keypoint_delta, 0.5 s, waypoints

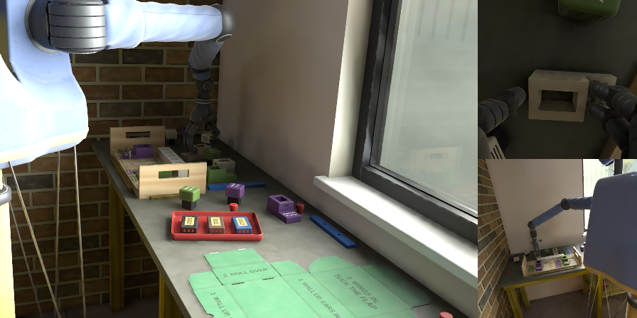R -124 606 2224, 0 100 0, -80 0 -59, 83, tips 0 -54 177, 15 52 179, -15 52 178. Base. Camera 1518, 2 28 96, 100 -6 0

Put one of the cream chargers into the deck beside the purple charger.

R500499500474500481526501519t500537492i500471495m500470495 B500500500
